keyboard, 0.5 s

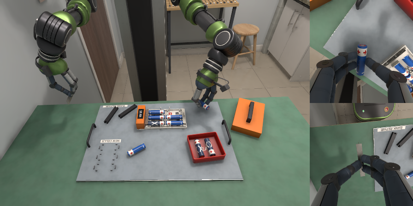R -348 423 518, 9 100 0, 100 -9 -2, 0, tips 0 -7 145, 12 7 146, -12 7 146. L 155 514 521, -4 100 -2, -81 -4 -59, 13, tips 0 15 145, 12 -16 147, -12 -15 147. Base. Camera 574, -4 70 72, 100 6 0

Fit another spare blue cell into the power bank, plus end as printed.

L> a43 r4 s3 k9 e47 j2 x13
